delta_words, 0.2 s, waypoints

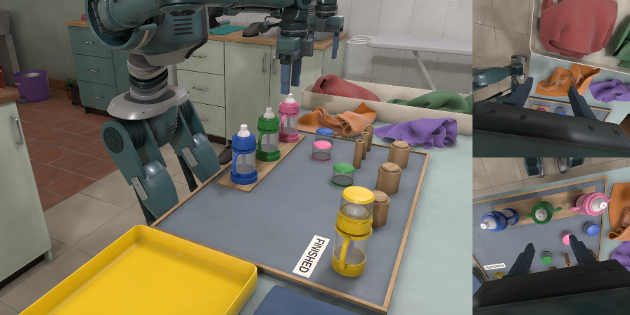R 134 276 986, -1 100 0, 43 0 90, 68. L 285 275 1362, 1 100 -1, 86 -1 -50, 70. Base. Camera 1291, 0 43 90, 100 0 0

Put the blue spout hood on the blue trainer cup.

R right 13 down 5 away 11 tipaway 0 L near 1 B500500500
